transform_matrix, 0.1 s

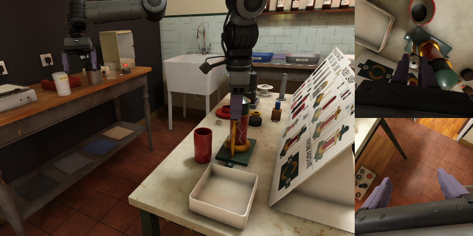R 455 -475 251, 44 37 -82, 64 -77 0, 94. L 466 144 165, 0 0 -100, -95 -32 0, 24. Base. Camera 1062 279 415, -80 -44 -40, -46 89 -4
right matrix: 0.631 0.640 0.438 0.455 0.525 -0.768 0.365 -0.475 0.571 0.000 -0.821 0.251; gripper: 0.094
left matrix: 0.322 -0.947 -0.001 0.466 -0.947 -0.322 0.004 0.144 -0.004 0.000 -1.000 0.165; gripper: 0.024
base: 0.000 0.000 0.000

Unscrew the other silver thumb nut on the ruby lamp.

right matrix: 0.631 0.640 0.438 0.455 0.525 -0.768 0.365 -0.474 0.571 0.000 -0.821 0.251
left matrix: 0.735 -0.678 0.001 0.467 -0.678 -0.735 0.001 0.144 0.000 -0.002 -1.000 0.165; gripper: 0.019
